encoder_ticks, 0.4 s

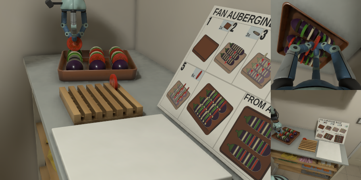R joints -27 35 88 -8 55 -46, 482 235 119, -2 -7 -100, 22 97 -7, 5, tips 0 -13 146, 7 5 145, -7 6 145. Torso joints 289. Base. Camera 246 -970 346, 34 88 -33, 93 -36 2
1740,2441,3045,1960,2670,1530,5,0,-13,146,7,5,145,-7,6,145,289,0,0,2048

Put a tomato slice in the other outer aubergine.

1731,2470,3040,1934,2661,1561,0,0,-8,144,3,1,142,-4,2,142,289,0,0,2048
